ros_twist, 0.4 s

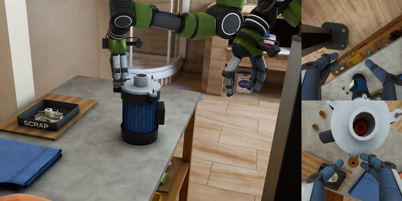R 476 -360 216, 0 1 -100, 22 98 0, 39, tips 0 -28 146, 12 28 147, -12 28 146. L 305 26 284, 0 0 -100, 100 2 0, 63, tips 0 41 145, 12 -39 146, -12 -40 146. Base. Camera 951 617 588, -49 -78 -38, -86 52 4

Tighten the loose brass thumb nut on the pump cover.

right_twist: {linear: {x: -0.009, y: 0.044, z: 0.015}, angular: {x: 0.00, y: 0.00, z: -0.02}}
right_gripper: {position: 0.040}
right_thumb: {thumb_x: 0.000, thumb_y: 0.000, thumb_z: 0.000}
right_index: {index_x: 0.000, index_y: 0.000, index_z: 0.000}
right_middle: {middle_x: 0.000, middle_y: 0.000, middle_z: 0.000}
left_twist: {linear: {x: 0.000, y: 0.000, z: 0.000}, angular: {x: 0.00, y: 0.00, z: 0.00}}
left_gripper: {position: 0.064}
left_thumb: {thumb_x: 0.000, thumb_y: 0.000, thumb_z: 0.000}
left_index: {index_x: 0.000, index_y: 0.000, index_z: 0.000}
left_middle: {middle_x: 0.000, middle_y: 0.000, middle_z: 0.000}
cmd_vel: {linear: {x: 0.000, y: 0.000}, angular: {z: 0.000}}
